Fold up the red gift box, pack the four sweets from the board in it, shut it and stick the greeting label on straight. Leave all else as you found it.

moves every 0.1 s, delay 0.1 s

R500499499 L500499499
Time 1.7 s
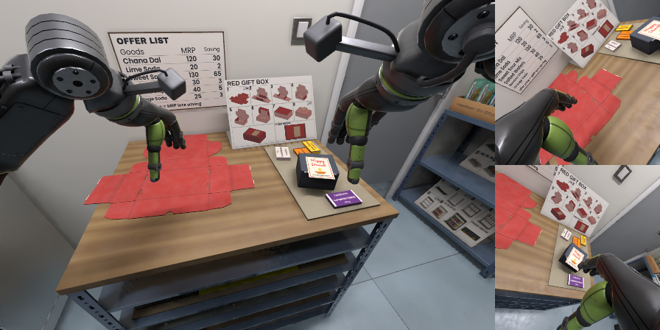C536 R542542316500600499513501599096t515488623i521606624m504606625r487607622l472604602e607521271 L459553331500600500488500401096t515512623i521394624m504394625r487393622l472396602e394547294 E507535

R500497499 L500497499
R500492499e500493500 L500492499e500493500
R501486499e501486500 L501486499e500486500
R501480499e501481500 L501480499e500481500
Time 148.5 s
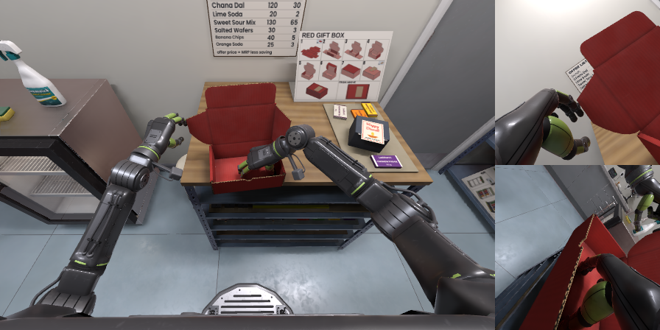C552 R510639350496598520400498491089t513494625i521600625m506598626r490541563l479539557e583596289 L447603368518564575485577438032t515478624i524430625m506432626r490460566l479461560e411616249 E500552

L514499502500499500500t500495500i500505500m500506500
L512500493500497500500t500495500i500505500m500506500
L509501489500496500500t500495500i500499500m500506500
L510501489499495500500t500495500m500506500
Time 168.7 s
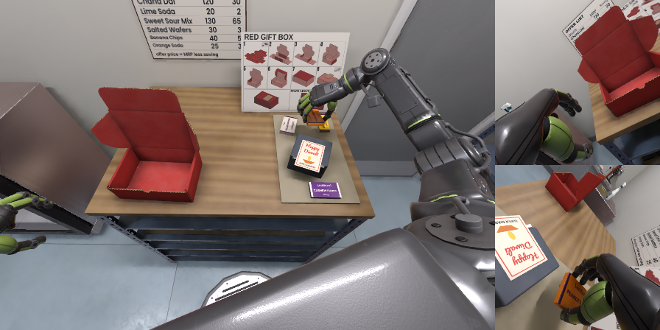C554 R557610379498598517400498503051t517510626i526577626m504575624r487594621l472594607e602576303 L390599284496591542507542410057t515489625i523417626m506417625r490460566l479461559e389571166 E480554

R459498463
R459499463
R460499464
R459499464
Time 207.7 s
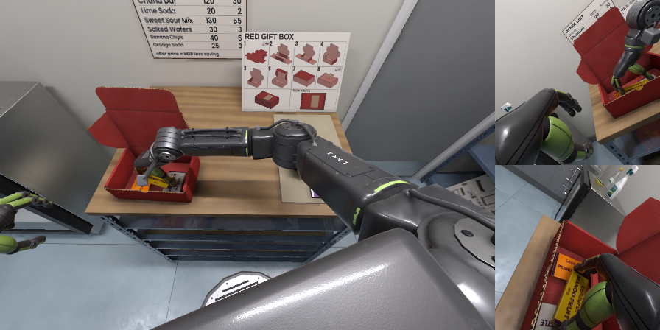C554 R427634333497600501405497532096t517485622i528597627m501596624r487612619l472609599e527578319 L390599284496591542507542410057t515489625i523417626m506417625r490460566l479461559e390571166 E480554

hold
Rt500506502i500497501m500497500
Rt500501500i500501500m500500501
Rt500498499i500502499m500502500r500502499l500502498
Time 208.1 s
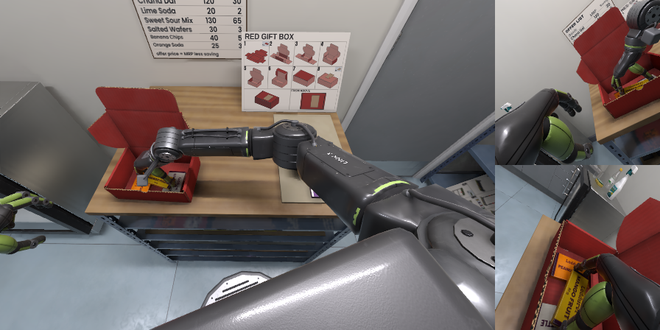C554 R427634333497600501405497532096t517484622i528597627m501596624r487612619l472609599e527578319 L390599285496591542507542410057t515489625i523417626m506417625r490460566l479461559e390571166 E480554

Rt500497499i500504499m500504500r500504497l500504497
Rt500494497i499512494m500515497r500509494l500507494
Rt499495496i498518491m501514497r500505496l500504497
Rt499499498i495514492m502510497r500502499l499500500
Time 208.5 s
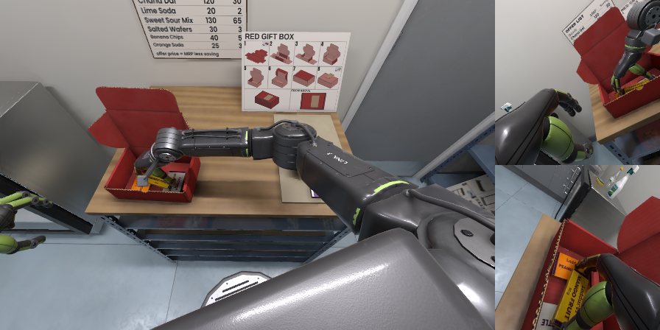C554 R427635333498600501405498532096t517478619i527605624m501607623r487618615l472613596e527578319 L390599284496591542507542410057t515489625i523417626m506417625r490460566l479461559e390571166 E480554

Rt499503501i495504499r500496503l500497502
Ri496498502m502501500r500494504l500497502
Rt499502500
hold
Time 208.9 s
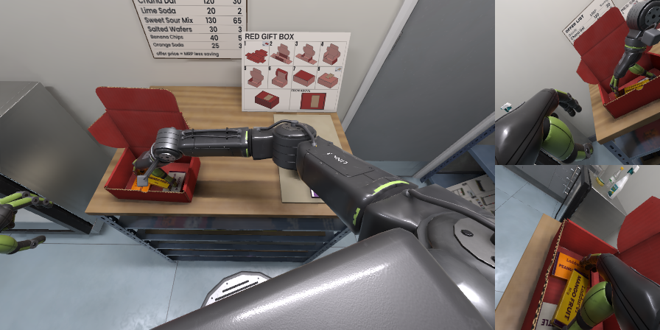C554 R427635333498600501405498532096t516480619i522613620m504613622r487614617l472611598e527578319 L390599284496591542507542410057t515489625i523417626m506417625r490460566l479461559e390571166 E480554

hold
R501491499
R501479499
R502466500e501481508
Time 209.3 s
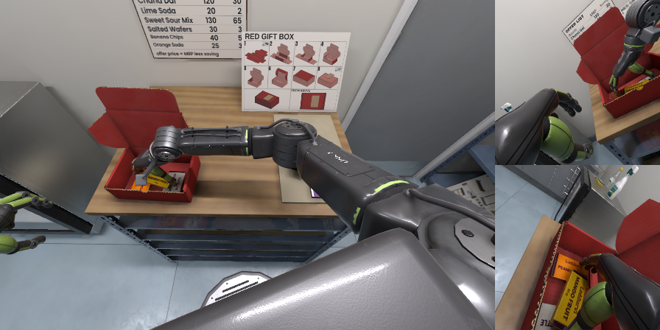C554 R427632333498600501405498532096t515481619i521612621m504613622r487613618l472610598e527577320 L390599284496591542507542410057t515489625i523417626m506417625r490460566l479461559e390571166 E480554

R502454499
R507453497
R516461492501501501500
R527474486502502503500
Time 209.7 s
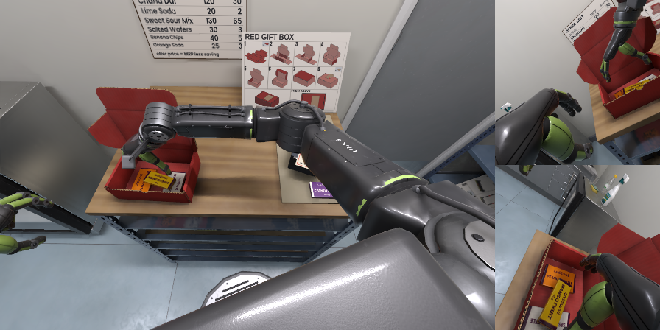C554 R429614332497600501405497532096t515481619i521612621m504613622r487613618l472610598e529569323 L390599284496591542507542410057t515489625i523417626m506417625r490460566l479461559e390571166 E480554

R539487481502504505500
R547496478502504505500
R550498478502504505500e548508501
R550499481502504506500e549507497
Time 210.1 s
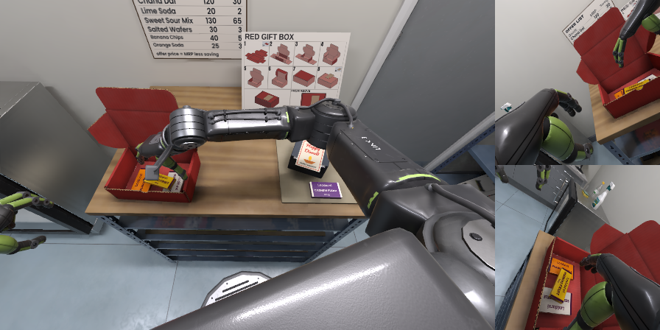C554 R446609324490599505408489537096t515481619i521612621m504613622r487613618l472610598e545570326 L390599284496591542507542410057t515489625i523417626m506417625r490460566l479461559e390571166 E480554

R550498487503504505500
R551497495503505505500
R551496503502505505500
R551494510502504505500
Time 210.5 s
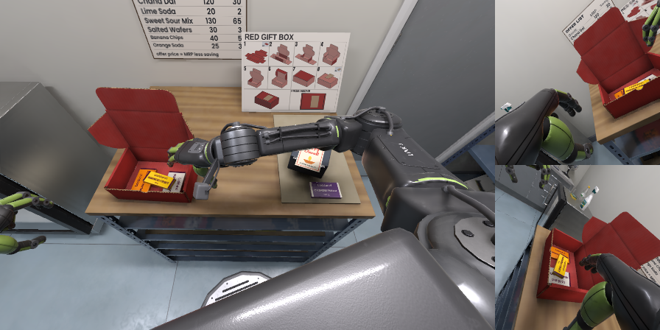C554 R467608320482598511412479543096t515481619i521612621m504613622r487613618l472610598e569573324 L390599285496591542507542410057t515489625i523417626m506417625r490460566l479461559e390571166 E480554

R552493515502504505500
R552492517503504505500e560481472
R552492517503504506500
R551491517503504506500
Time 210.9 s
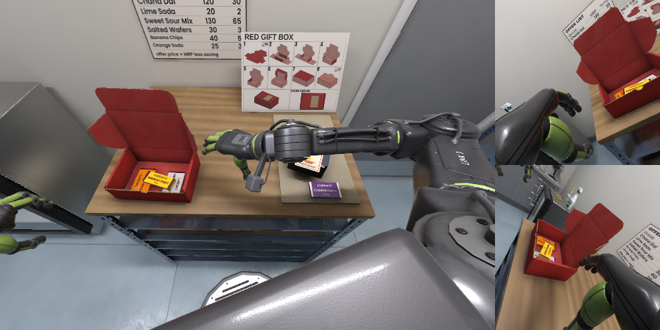C554 R489604327474595517417470547096t515481619i521612621m504613622r487613618l472610598e595568313 L390599285496591542507542410057t515489625i523417626m506417625r490460566l479461559e389571166 E480554

R551492517502504505500
R551492518502505505500
R551492518503505506500
R539493514503503504500
